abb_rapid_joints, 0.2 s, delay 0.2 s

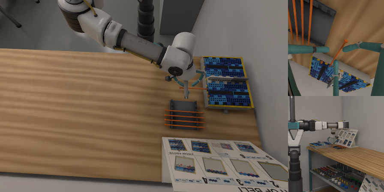R joints 94 82 -102 94 -93 59 79, 559 -462 46, 36 5 -93, -39 92 -10, 40, tips 0 -26 167, 22 13 167, -23 13 168. Torso joints 347. Base. Camera 511 -807 682, -19 28 -94, 84 54 0
MoveAbsJ [94.3,82.1,-101.5,94.3,-92.6,59.0,79.0], vmax, fine, tool0;
g_MoveTo 39.8;
Set_thumb [0.0,-26.1,167.4];
Set_index [22.5,13.0,167.0];
Set_middle [-23.3,13.4,167.6];
Set_torso [347.3];
Set_base [0.0,0.0,0.0];

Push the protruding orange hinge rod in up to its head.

MoveAbsJ [90.9,93.4,-102.5,103.4,-98.1,41.5,82.8], vmax, fine, tool0;
g_MoveTo 40.1;
Set_thumb [0.0,-25.8,167.3];
Set_index [22.5,13.0,166.9];
Set_middle [-23.0,13.3,167.5];
Set_base [-0.1,0.0,0.0];
